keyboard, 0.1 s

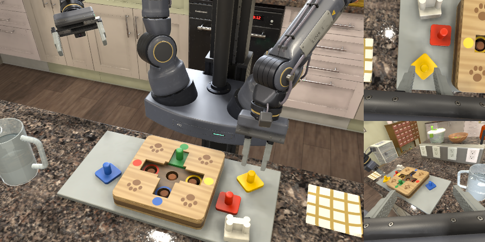R -276 406 831, 33 34 -88, -94 10 -32, 110. L 172 581 554, -11 95 -30, -94 0 35, 35. Camera 662, 0 63 78, 100 1 0

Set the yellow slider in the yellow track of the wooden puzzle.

-
